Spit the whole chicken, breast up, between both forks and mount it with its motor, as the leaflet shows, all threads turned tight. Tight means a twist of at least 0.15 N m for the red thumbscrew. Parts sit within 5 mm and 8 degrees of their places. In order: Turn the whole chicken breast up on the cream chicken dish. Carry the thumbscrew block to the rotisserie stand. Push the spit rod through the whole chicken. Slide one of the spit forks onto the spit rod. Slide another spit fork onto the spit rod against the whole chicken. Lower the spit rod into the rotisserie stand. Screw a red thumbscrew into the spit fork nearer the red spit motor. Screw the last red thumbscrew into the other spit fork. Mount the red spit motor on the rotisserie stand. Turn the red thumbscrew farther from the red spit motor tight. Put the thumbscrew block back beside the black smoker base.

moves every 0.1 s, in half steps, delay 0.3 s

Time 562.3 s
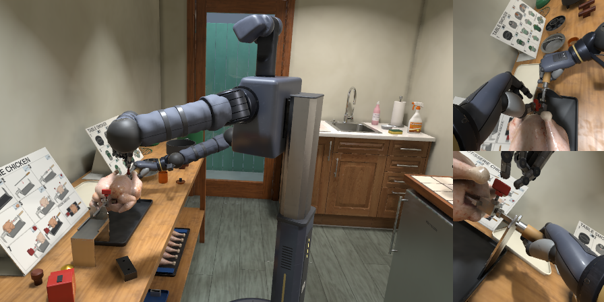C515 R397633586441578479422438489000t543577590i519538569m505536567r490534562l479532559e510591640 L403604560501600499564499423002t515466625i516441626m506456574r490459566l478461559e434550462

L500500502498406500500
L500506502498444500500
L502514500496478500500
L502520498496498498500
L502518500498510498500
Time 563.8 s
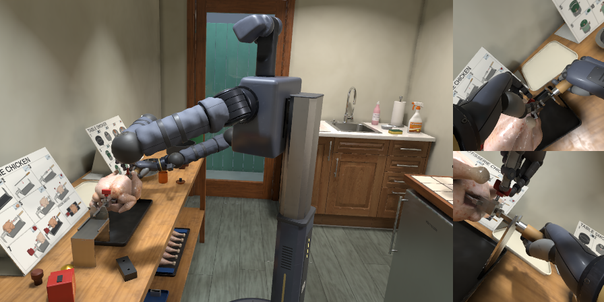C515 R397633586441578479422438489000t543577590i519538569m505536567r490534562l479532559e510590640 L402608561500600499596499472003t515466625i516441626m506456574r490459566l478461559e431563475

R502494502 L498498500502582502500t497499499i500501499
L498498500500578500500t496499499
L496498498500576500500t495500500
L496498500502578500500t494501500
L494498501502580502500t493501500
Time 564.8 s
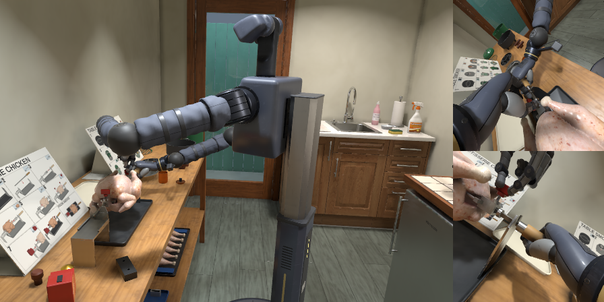C515 R397633586441578479422439489000t543577590i519538569m505536567r490534562l479532559e510590640 L404608560500600499466499406001t521464624i516440625m506456574r490459566l478461559e431555469

L493498511500616500500t483504500e476478615
L491496513500616500500t482505500e484482616
R504492498 L494496517500616500500t481506499i500503499e493472603
L496492519500578500500t481507499e495466569
L498482518500512500500t481508499i500504498
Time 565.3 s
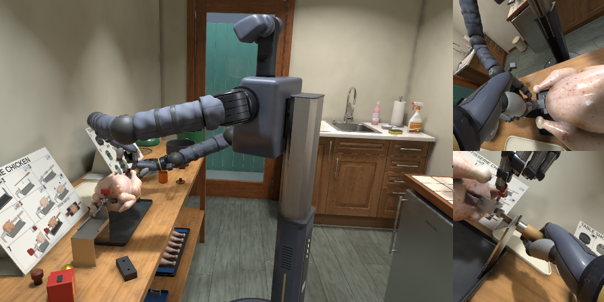C515 R397633586442578478422439489000t543577590i519538569m505536567r490534562l479532558e510590640 L403609558500600500402500482000t521462624i516438627m506456574r490459566l478461559e424553494

L500474518502452502500t481509500i500505498
R505492491 L502472516502414502500t483508500i500508498
L502474516502396502500t486504499i500510498
L501486508500390500500t498500499i501507498
R503494494486498503500 L500496502502388500500t512496501i500499500e521504393
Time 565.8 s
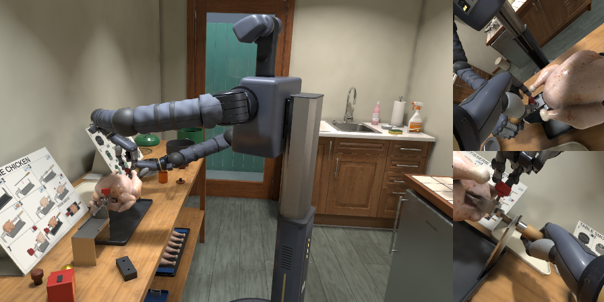C515 R396633587441578478422438489000t543577590i519538569m505536567r490534562l479532559e511591640 L403606559500600499400500499009t510469625i515434627m506456574r490459566l478461559e423549503

L500498496502388500500t514495501
R503494492 L502498498502394500500
L502498500502400500500t505498500i500498501
R503494494 L502498502502406500500e526478437
L502498502502416500500
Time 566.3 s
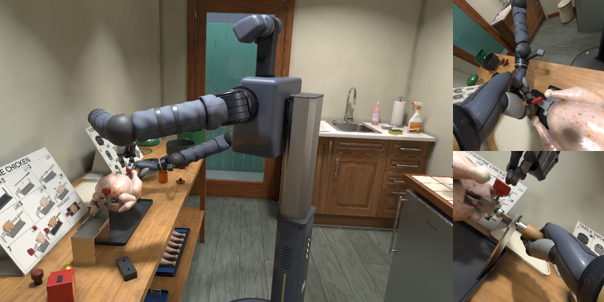C515 R397633587440577479423437489000t543577590i519538569m505536567r490534562l479532559e511592639 L402604560499600499448499414003t512468625i516442625m506456574r490459566l478461559e427550478

L502498502502422500500
R504494496 L502500502500424500500e510506483
R502494498 L502500502500422500500e510532495
R502494498 L500500502500420500500e507552507
L498498502500414500500e500554522
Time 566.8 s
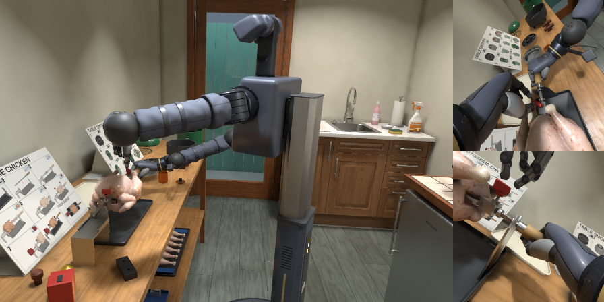C515 R397633586440577479423437489000t543577590i519538569m505536567r490534562l479532559e511592639 L403604560500600500527500404003t515466625i516440626m506456574r490459566l478461559e433546462

L498500500500404500500
L498500502500394502500
L498500502498390502500e470524583
L500502502498410500500
L500504502498448500500
